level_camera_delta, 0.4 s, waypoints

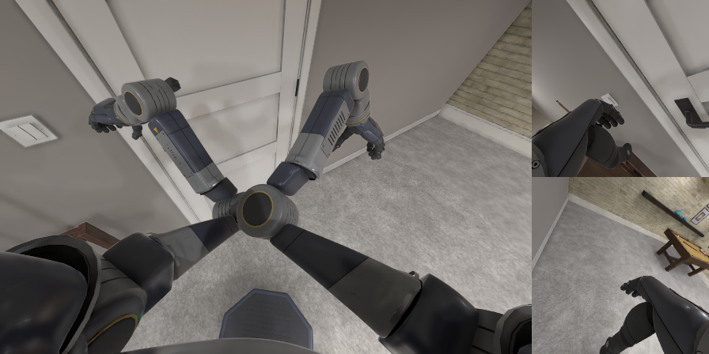R 262 368 404, -5 99 9, 100 5 0, 96, tips 15 -12 123, 21 106 124, 4 106 125, -13 107 122, -28 104 102. L -391 309 413, -39 90 17, 85 43 -32, 39, tips 16 -24 123, 21 -76 125, 4 -80 125, -12 -83 122, -27 -85 109. Camera 1498, 0 78 63, 100 0 0

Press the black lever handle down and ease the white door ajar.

R602550413506514489500 L517532574507526516517t499512501i500494500m500498500r500500500
